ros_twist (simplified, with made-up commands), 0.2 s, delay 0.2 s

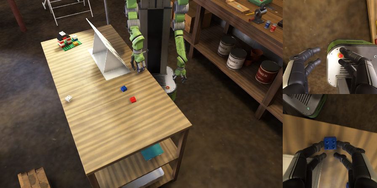R 499 -171 822, 0 0 -100, 80 60 0, 28, tips 19 -21 147, 18 23 148, -18 18 146, -18 -18 146. L 249 206 442, 0 0 -100, 0 -100 0, 49, tips 18 33 146, 18 -33 146, -18 -33 146, -18 33 146. Base. Camera 1724 -184 1865, -68 2 -73, 4 100 -2

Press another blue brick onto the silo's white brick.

right_twist: {linear: {x: 0.005, y: 0.000, z: 0.011}, angular: {x: 0.00, y: 0.00, z: 0.00}}
right_gripper: {position: 0.010}
right_thumb: {thumb_x: 0.000, thumb_y: 0.044, thumb_z: -0.027}
right_index: {index_x: 0.000, index_y: -0.053, index_z: -0.041}
right_middle: {middle_x: 0.000, middle_y: -0.044, middle_z: -0.031}
right_ring: {ring_x: 0.000, ring_y: 0.045, ring_z: -0.031}
left_twist: {linear: {x: 0.000, y: 0.000, z: 0.000}, angular: {x: 0.00, y: 0.00, z: 0.00}}
left_gripper: {position: 0.050}
left_thumb: {thumb_x: 0.000, thumb_y: 0.000, thumb_z: 0.000}
left_index: {index_x: 0.000, index_y: 0.000, index_z: 0.000}
left_middle: {middle_x: 0.000, middle_y: 0.000, middle_z: 0.000}
left_ring: {ring_x: 0.000, ring_y: 0.000, ring_z: 0.000}
cmd_vel: {linear: {x: 0.000, y: 0.000}, angular: {z: 0.00}}
